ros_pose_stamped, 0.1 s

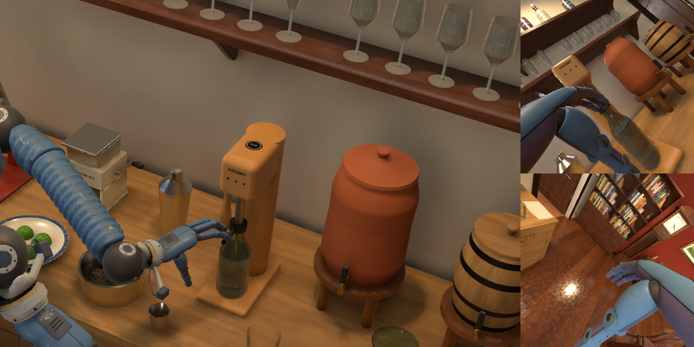R 632 41 533, 0 0 -100, 100 0 0, 116, tips 15 -27 139, 23 111 142, 6 111 142, -11 111 137. L 498 757 192, 30 62 -72, -31 -65 -69, 116, tips 15 27 139, 23 -111 142, 6 -113 142, -11 -112 137. Camera 1155 -649 1512, -30 77 -56, 90 42 10
right_pose: {position: {x: 0.6323, y: 0.0405, z: 0.5334}, orientation: {x: -0.708, y: -0.707, z: 0.001, w: 0.001}}
right_gripper: {position: 0.1162}
right_thumb: {thumb_x: 0.0150, thumb_y: -0.0270, thumb_z: 0.1387}
right_index: {index_x: 0.0230, index_y: 0.1107, index_z: 0.1422}
right_middle: {middle_x: 0.0061, middle_y: 0.1109, middle_z: 0.1421}
right_ring: {ring_x: -0.0106, ring_y: 0.1115, ring_z: 0.1375}
left_pose: {position: {x: 0.4979, y: 0.7572, z: 0.1921}, orientation: {x: -0.904, y: 0.206, z: -0.084, w: 0.365}}
left_gripper: {position: 0.1162}
left_thumb: {thumb_x: 0.0150, thumb_y: 0.0271, thumb_z: 0.1387}
left_index: {index_x: 0.0234, index_y: -0.1112, index_z: 0.1418}
left_middle: {middle_x: 0.0062, middle_y: -0.1133, middle_z: 0.1415}
left_ring: {ring_x: -0.0105, ring_y: -0.1115, ring_z: 0.1375}

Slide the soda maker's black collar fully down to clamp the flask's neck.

right_pose: {position: {x: 0.6326, y: 0.0410, z: 0.5333}, orientation: {x: -0.708, y: -0.707, z: 0.001, w: 0.001}}
left_pose: {position: {x: 0.4983, y: 0.7567, z: 0.1961}, orientation: {x: -0.906, y: 0.206, z: -0.083, w: 0.361}}
left_thumb: {thumb_x: 0.0151, thumb_y: 0.0268, thumb_z: 0.1388}
left_index: {index_x: 0.0231, index_y: -0.1109, index_z: 0.1422}
left_middle: {middle_x: 0.0063, middle_y: -0.1091, middle_z: 0.1426}
